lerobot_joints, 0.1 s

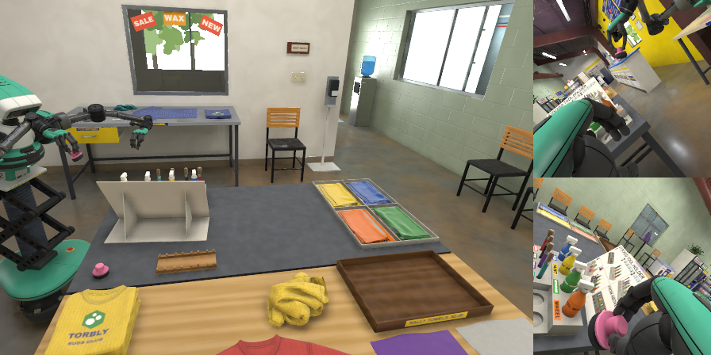R joints 95 50 -55 132 41 -106 74, 510 -164 287, 43 -5 -90, 87 -24 43, 21, tips 15 30 123, 23 65 125, 6 66 125, -10 43 56, -22 42 51. L joints 119 55 -122 57 -5 87 82, 564 298 160, 1 -50 -87, -3 87 -50, 36, tips 14 -22 124, 23 -72 125, 7 -73 125, -10 -40 67, -21 -39 60. Torso joints 185. Base. Camera 1540 -1437 806, -8 91 -41, 99 11 4
{"right_j1.pos": 95.3, "right_j2.pos": 50.0, "right_j3.pos": -55.4, "right_j4.pos": 131.5, "right_j5.pos": 40.8, "right_j6.pos": -106.5, "right_j7.pos": 73.8, "right_grip.pos": 22, "right_thumb_x.pos": 14.7, "right_thumb_y.pos": 30.0, "right_thumb_z.pos": 123.5, "right_index_x.pos": 23.1, "right_index_y.pos": 65.3, "right_index_z.pos": 125.1, "right_middle_x.pos": 6.2, "right_middle_y.pos": 66.4, "right_middle_z.pos": 125.2, "right_ring_x.pos": -10.2, "right_ring_y.pos": 43.1, "right_ring_z.pos": 55.9, "right_little_x.pos": -21.9, "right_little_y.pos": 41.9, "right_little_z.pos": 50.5, "left_j1.pos": 119.0, "left_j2.pos": 55.3, "left_j3.pos": -122.2, "left_j4.pos": 57.1, "left_j5.pos": -4.6, "left_j6.pos": 87.1, "left_j7.pos": 81.8, "left_grip.pos": 37, "left_thumb_x.pos": 14.5, "left_thumb_y.pos": -21.7, "left_thumb_z.pos": 124.0, "left_index_x.pos": 23.4, "left_index_y.pos": -71.8, "left_index_z.pos": 125.3, "left_middle_x.pos": 6.5, "left_middle_y.pos": -72.7, "left_middle_z.pos": 125.1, "left_ring_x.pos": -9.8, "left_ring_y.pos": -39.8, "left_ring_z.pos": 66.6, "left_little_x.pos": -21.3, "left_little_y.pos": -38.8, "left_little_z.pos": 59.8, "t1.pos": 185.0, "forward.pos": 0.0, "left.pos": 0.0, "turn_left.pos": 0.0}

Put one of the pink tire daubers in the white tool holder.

{"right_j1.pos": 95.4, "right_j2.pos": 49.9, "right_j3.pos": -55.5, "right_j4.pos": 131.4, "right_j5.pos": 40.7, "right_j6.pos": -106.5, "right_j7.pos": 73.7, "right_grip.pos": 6, "right_thumb_x.pos": 15.6, "right_thumb_y.pos": 44.7, "right_thumb_z.pos": 118.7, "right_index_x.pos": 22.7, "right_index_y.pos": 58.1, "right_index_z.pos": 123.1, "right_middle_x.pos": 6.3, "right_middle_y.pos": 58.2, "right_middle_z.pos": 122.1, "right_ring_x.pos": -10.5, "right_ring_y.pos": 42.6, "right_ring_z.pos": 55.7, "right_little_x.pos": -21.1, "right_little_y.pos": 41.0, "right_little_z.pos": 51.0, "left_j1.pos": 118.8, "left_j2.pos": 55.2, "left_j3.pos": -122.2, "left_j4.pos": 56.7, "left_j5.pos": -4.5, "left_j6.pos": 87.3, "left_j7.pos": 81.8, "left_grip.pos": 37, "left_thumb_x.pos": 14.7, "left_thumb_y.pos": -22.3, "left_thumb_z.pos": 124.0, "left_index_x.pos": 23.3, "left_index_y.pos": -71.0, "left_index_z.pos": 125.3, "left_middle_x.pos": 6.5, "left_middle_y.pos": -71.8, "left_middle_z.pos": 125.0, "left_ring_x.pos": -9.8, "left_ring_y.pos": -39.8, "left_ring_z.pos": 66.5, "left_little_x.pos": -21.1, "left_little_y.pos": -38.8, "left_little_z.pos": 59.8, "t1.pos": 185.0, "forward.pos": 0.5, "left.pos": -3.3, "turn_left.pos": 0.0}
